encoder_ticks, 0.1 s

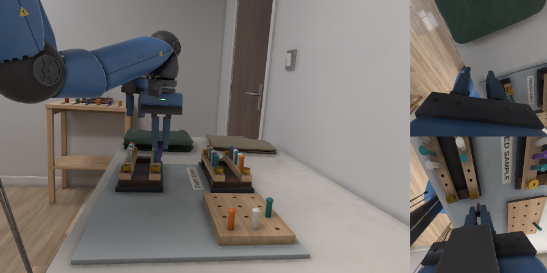R joints -35 15 95 0 -109 -38, 440 38 915, 0 -1 -100, 96 -28 1, 14. L joints 29 16 98 0 -113 -166, 464 431 939, 0 0 -100, 68 -73 0, 38. Torso joints 745. Base. Camera 232 -641 1067, 43 89 -18, 90 -42 7
1645,2216,3124,2042,804,1611,14,2381,2227,3158,2046,757,158,38,745,0,0,2048

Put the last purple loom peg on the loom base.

1560,2236,3085,2047,824,1697,0,2381,2227,3158,2046,758,158,38,745,0,0,2048
